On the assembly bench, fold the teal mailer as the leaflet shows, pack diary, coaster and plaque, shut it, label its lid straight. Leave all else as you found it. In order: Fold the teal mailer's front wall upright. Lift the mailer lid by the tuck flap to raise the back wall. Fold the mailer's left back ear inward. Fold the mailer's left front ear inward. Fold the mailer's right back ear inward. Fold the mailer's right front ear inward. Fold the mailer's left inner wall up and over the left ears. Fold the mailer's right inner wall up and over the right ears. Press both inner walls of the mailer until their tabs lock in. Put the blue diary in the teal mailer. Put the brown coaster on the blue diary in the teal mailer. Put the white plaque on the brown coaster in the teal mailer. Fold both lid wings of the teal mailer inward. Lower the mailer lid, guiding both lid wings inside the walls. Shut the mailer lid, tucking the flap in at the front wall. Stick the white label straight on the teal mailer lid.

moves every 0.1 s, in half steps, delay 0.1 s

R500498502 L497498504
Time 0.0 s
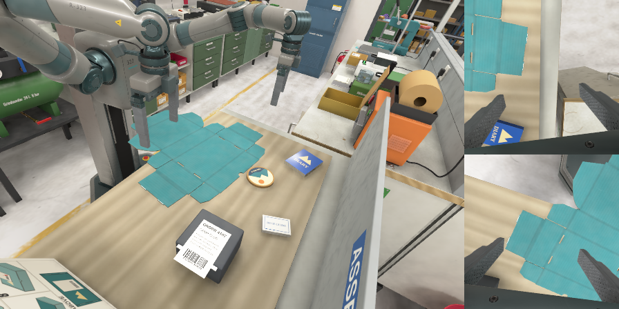C540 R461600387500600500533500594128e378522372 L556603471500600500533500594128e512549543

B498499495
B493498481
B485496463
B479494447
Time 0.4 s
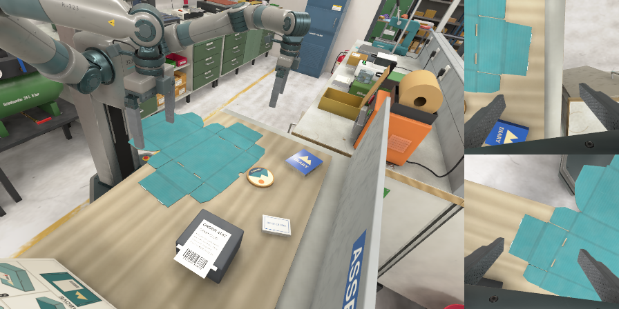C540 R456600385500600499536501593128e374522372 L553604465499600500536500593128e512549541

R489496502 B474493437
B473492432
L502500502 B474493435
B478494444
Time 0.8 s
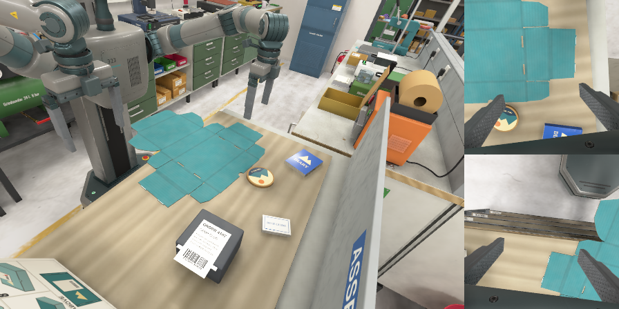C540 R419600374500600500553500585128e339522377 L529603436500600500553500585128e504549519

B484496458
B491497475
hold
hold
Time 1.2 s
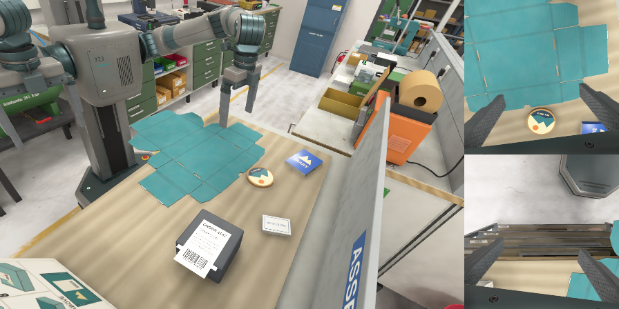C540 R398600372500600500561500579128e315522383 L514603421500600500561499579128e496549504

hold
hold
hold
hold
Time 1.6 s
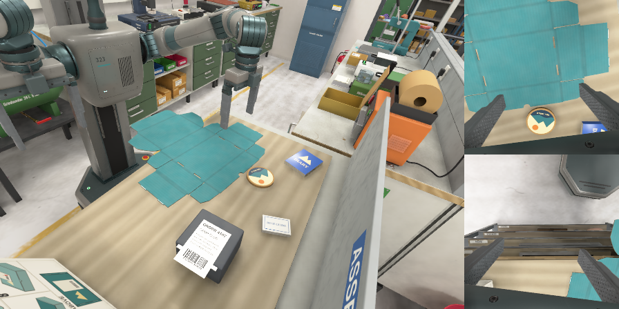C540 R399600371500600500561500579128e315522383 L515604421500600500561500579128e496549504

hold
hold
hold
hold
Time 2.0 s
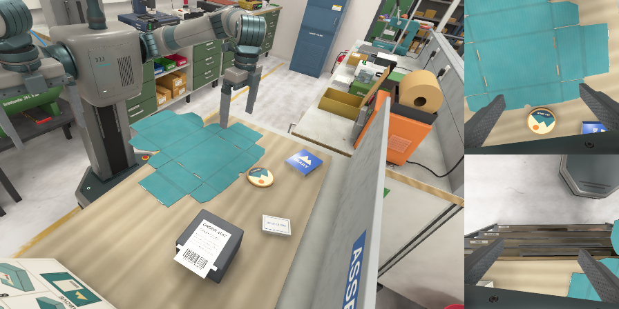C540 R399600371500600500561500579128e315522383 L515603421500600500561500579128e496549504

L498500500498500498500
L501504496496500497500
L504510491493498494500
L507516485491498494500e510518500
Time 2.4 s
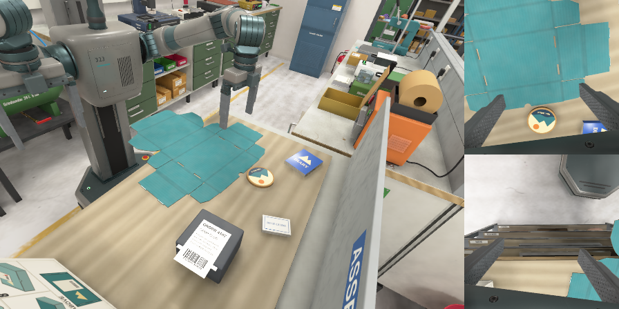C540 R399600371500600500561500579128e315522383 L515604421501600499561500579128e496549504

L508520479488498491500e514522503
L508522473486498491500e516528503
L507522467482498488500e517528506
L506522460478498487500e519530508
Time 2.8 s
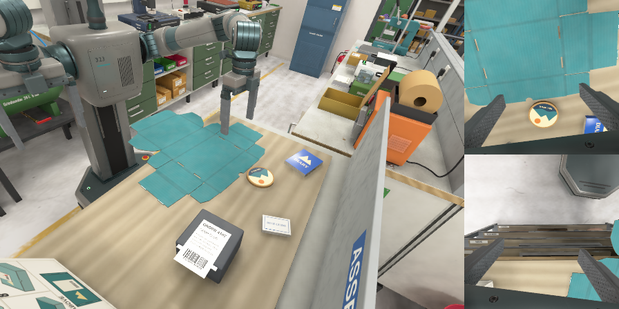C540 R399600371500600500561500579128e315522383 L516607417505600493560502580128e498552505

L505522454474498487500e522534513
L503518447468498485500e525538515
L498512440464500486500e527544518
L493504435458500487500e529546520
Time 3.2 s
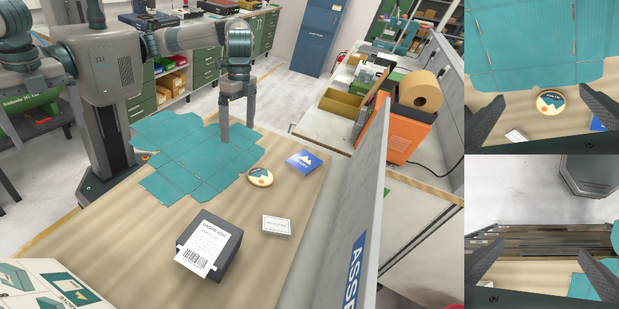C540 R399600371500600500561500579128e315522383 L517611409513597479560509580128e502556507

L491496433453498490500e530548531
L489492436448496493500
L492492447447492499500
L496498460447488508500e534542554
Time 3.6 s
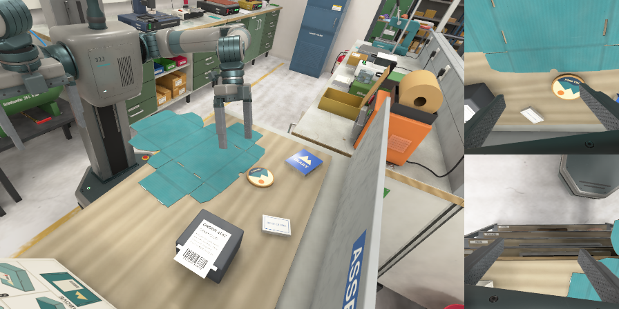C540 R399600371500600500561500579128e315522383 L516611398519588456559525576128e506563511

L499506475449484518500e534540562
L502516490452482527500e533536568
L501522504454480533500e532532574
L499530516457480540500e530534580
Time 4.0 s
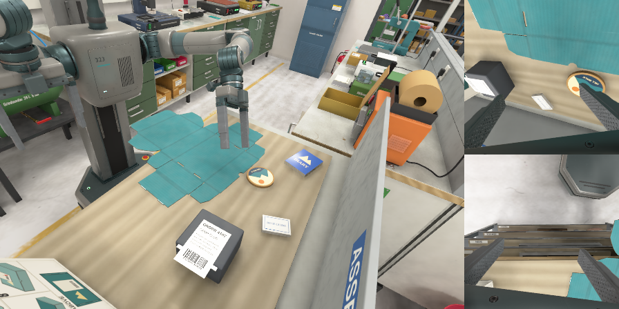C540 R399600371500600500561500579128e315523383 L516612394516574435549551571128e512569521

L493530523458482544500e528534581
L485530523457486548500e525536579
L476522518458492544500e519530567
L473504505456502534500e514528552
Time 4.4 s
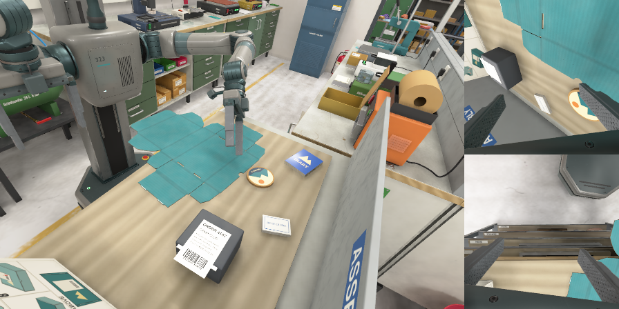C540 R399600371500600500561500579128e315522383 L515617396507560420527576560128e516573534

L476470489452514513500e509522537
L489424475444526482500e507522526
L504376472435534450500e505514517
L513334478427538420500
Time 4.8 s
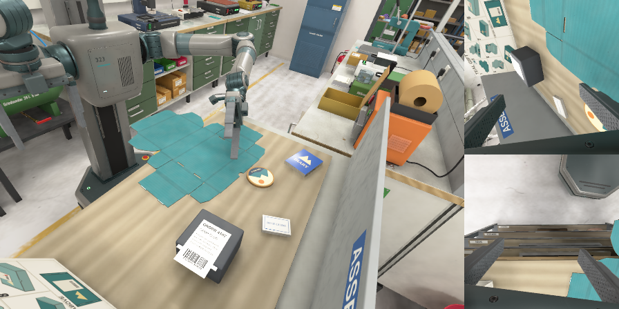C540 R399600371500600500561500579128e315523383 L512612394498537407527590535128e518577541

L512310492421536400500
L493306507420536392500
L458324514425536397500
L422354512437540411500e498504479
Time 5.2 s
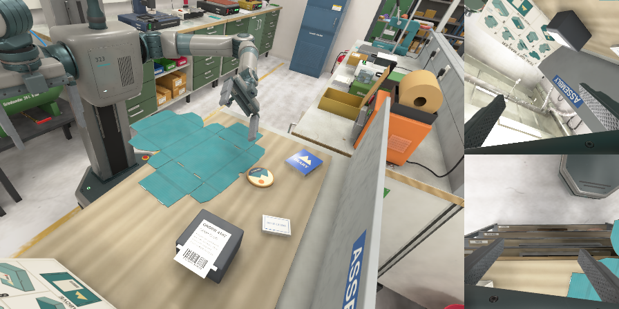C540 R399600372500600500561500579128e315522383 L513584392487499401573568490128e519579544

L390392508450544426500e496502462
L372428504462546437500e494502452
L364462507473548443500e491494445
L363486511481548445500e489492443
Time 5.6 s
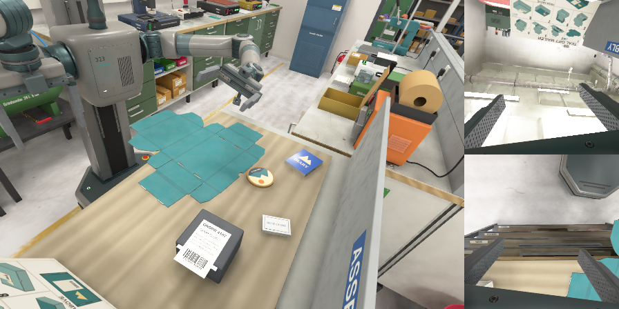C540 R399600371500600500561500579128e315522383 L497566393460483410586526457128e518579540

L370510516489548445500e488490440
L379530520495548444500e487494442
L393550523500546443500e487496446
L406566528504544440500e485492444
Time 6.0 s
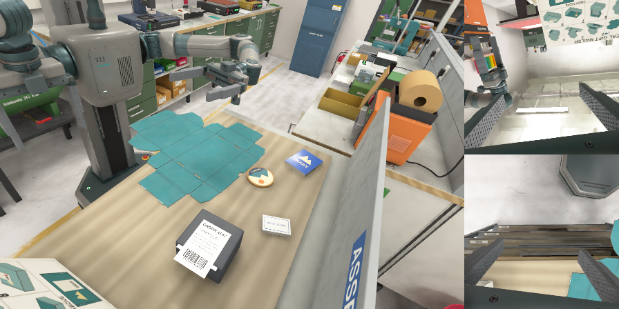C540 R399600371500600500561500579128e315522383 L476568395434494425575497434128e516577532

L420582532505542436500e485492454
L434594542506540432500e486486460
L447602550503542427500e486486467
L461608559501544425500e486482467
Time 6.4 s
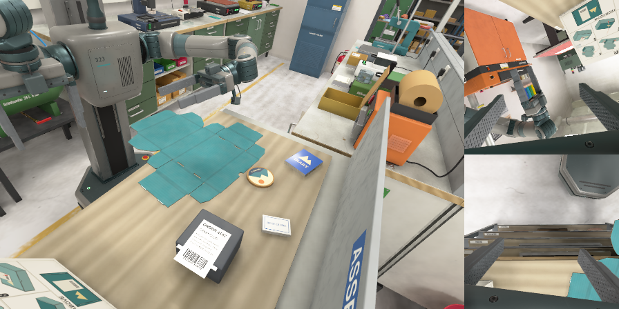C540 R399600371500600500561500579128e315522383 L464581400421522442553476419128e514576525

L478610565500546422500e487480473
L496610569500546422500e488480477
L513602568502546423500e488478479
L527594567503544425500e488480479
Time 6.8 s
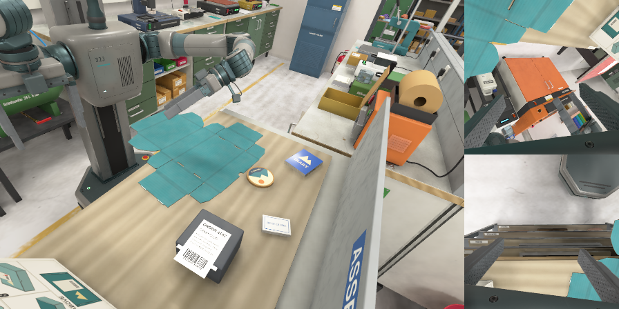C540 R399600371500600500561500579128e315522383 L460599410426554461518460410128e513573521

L542582562504542429500e488480479
L551572558506540434500e489482483
L560560553507536438500e490482482
L564548548508534442500e489482483
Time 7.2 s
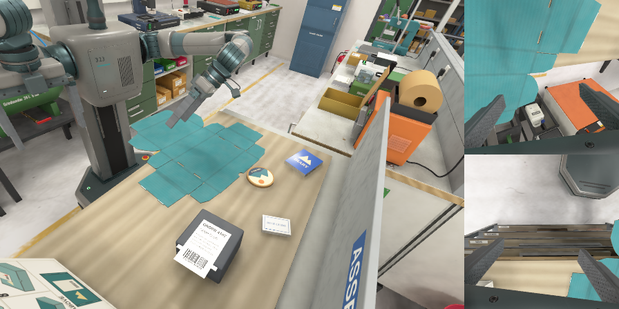C540 R399600371500600500561500579128e315522383 L467612419445580478481462409128e511570519

L566538544509530445500e490484488
L565528540511526449500e491486486
L564520536510522453500e491488484
L561512531508520459500e492490488
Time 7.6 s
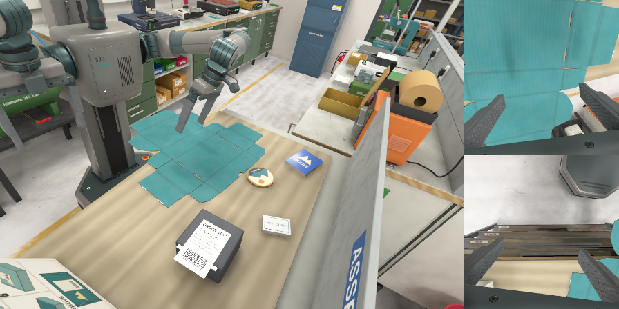C540 R399600371500600500561500579128e315522383 L477619426468594490457476413128e510567517

L558506526508518463500e492490488
L552502523509516467500e493492493
L545498519508512471500e493492486
L537496518507510475500e494492491
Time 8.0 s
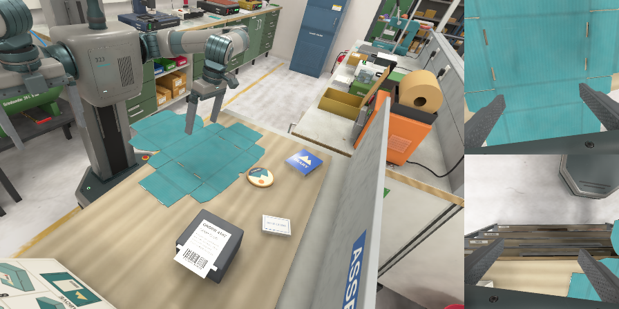C540 R399600371500600500561500579128e315522383 L486620430487599496445490417128e509565516

L532496515504508480500e497496495
L524496513503506484500e497498493
L516496510502504490500
hold
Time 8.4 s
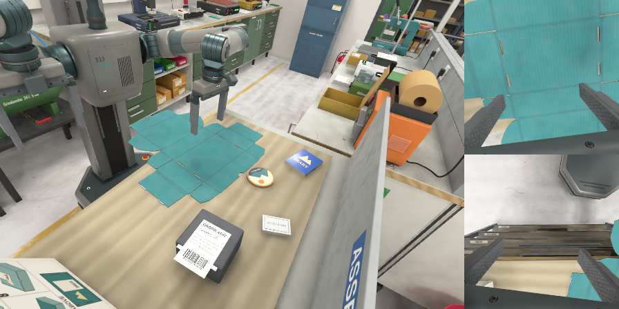C540 R399600371500600500561500579128e315522383 L491620432498600499441498420128e508564515

hold
L501498504
hold
hold
hold
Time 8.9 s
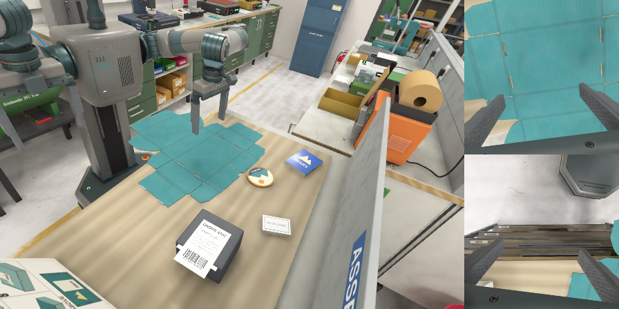C540 R399600371500600500561500579128e315522383 L492620432500600500440500420128e508564515

L500498502
L499496504
hold
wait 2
R498498502
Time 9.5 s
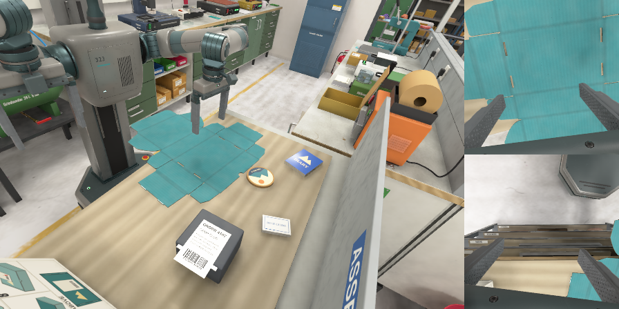C540 R399600371500600500561500579128e315522383 L492619432500600500440500420128e508564515

R496498497498502498500
R495498495496504497500
R494498491495506495500
R491498486493506494500
R490498480491508494500
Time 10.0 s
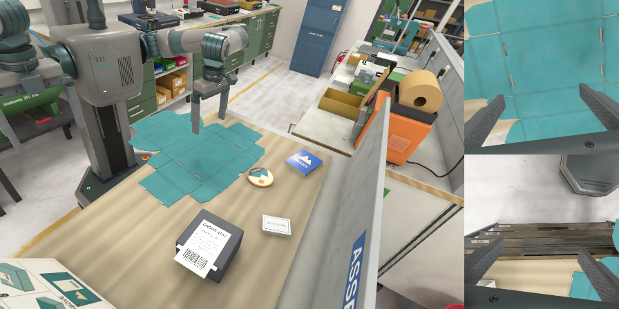C540 R398600370501600498562500578128e313523384 L492619432500600500440500420128e508563515

R487498475489510492500
R486498470488512489500
R484500468488514487500
R483500466486514487500
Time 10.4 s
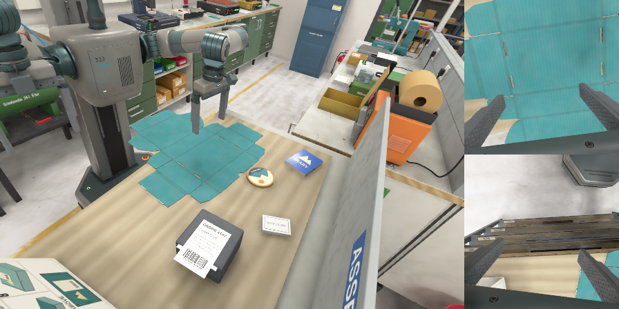C540 R397600366505600493566501575128e309524384 L492619432500600500440500420128e508564515

R483500464485516485500e458526497
R483498462483516482500
R484500460484518480500
R484498458484518478500
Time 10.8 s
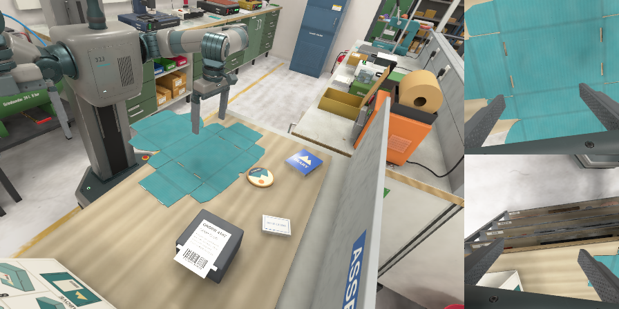C540 R394600360513598485572501569128e301528384 L492620432500600500440500420128e508564515

R488498459482518476500
R490498459483518474500
R496496460484516470500
R499496463484516468500
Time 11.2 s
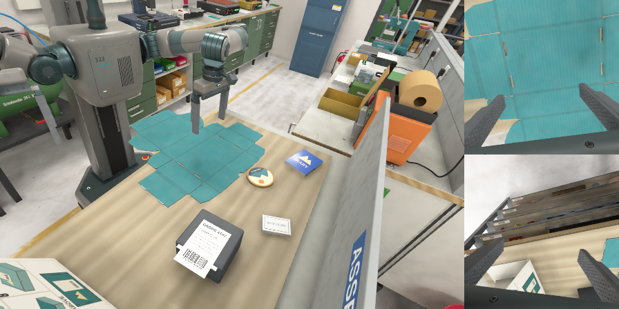C540 R392600353523594475579497562128e292534384 L492619432500600500440500420128e508564515

R505494466483516466500
R510492469483514462500
R517488475484514460500
R525484477484512458500e458580485
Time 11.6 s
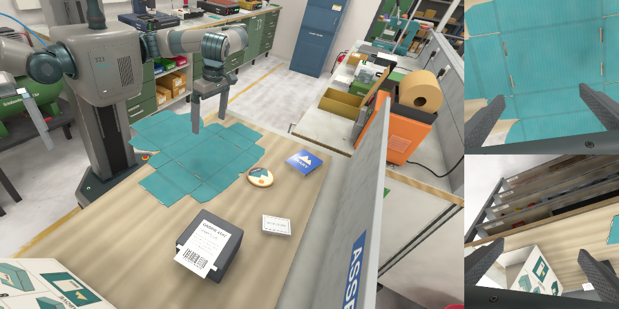C540 R392600347537585464582487555128e283544383 L492619432500600500440500420128e508564515

R530478474483510456500e464578486
R534472466481508455500e470578486
R535466458476508456500e475580483
R533462448474508458500e486576481
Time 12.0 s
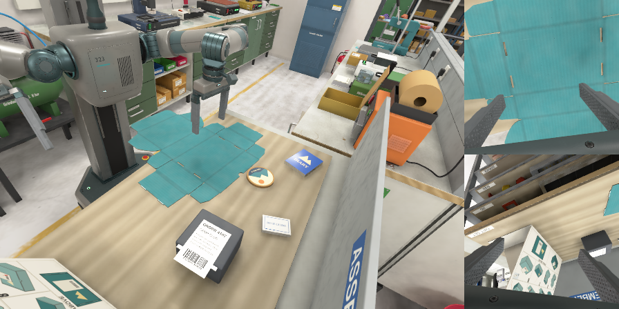C540 R397597342554571454581472552128e276557381 L492619432500600500440500420128e508564515

R530460443471506461500e494574480
R529458441471506463500e496568481
R528456444470504465500e502566480
R531454451470502467500e509566477
